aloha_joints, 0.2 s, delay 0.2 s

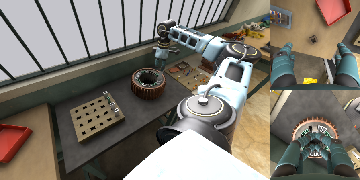R joints 67 96 -63 87 -88 93 52, 367 -585 191, 0 0 -100, -49 87 0, 0, tips 18 -5 131, 19 8 131, -19 6 131, -19 -6 131. L joints 119 52 -108 86 -73 97 -57, 511 294 287, 0 0 -100, 0 -100 0, 112, tips 19 66 131, 19 -66 131, -19 -66 131, -19 66 131. Torso joints 652. Base. Head -49 46. Camera 106 -62 593, 45 -52 -72, -75 -66 0
[2.075, 0.906, -1.877, 1.507, -1.272, 1.688, -0.999, 1.00, 0.019, 0.066, 0.131, 0.019, -0.066, 0.131, -0.019, -0.066, 0.131, -0.019, 0.066, 0.131, 1.162, 1.684, -1.108, 1.521, -1.527, 1.629, 0.910, 0.00, 0.018, -0.005, 0.131, 0.019, 0.008, 0.131, -0.019, 0.006, 0.131, -0.019, -0.006, 0.131, 0.652, 0.000, 0.000, 0.000, -0.853, 0.808]

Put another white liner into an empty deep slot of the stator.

[2.074, 0.902, -1.877, 1.503, -1.272, 1.688, -0.999, 1.00, 0.019, 0.066, 0.131, 0.019, -0.066, 0.131, -0.019, -0.066, 0.131, -0.019, 0.066, 0.131, 1.149, 1.683, -1.121, 1.520, -1.525, 1.605, 0.909, 0.00, 0.018, 0.004, 0.126, 0.019, -0.007, 0.124, -0.019, -0.008, 0.124, -0.019, 0.009, 0.124, 0.652, 0.000, 0.000, 0.000, -0.851, 0.807]
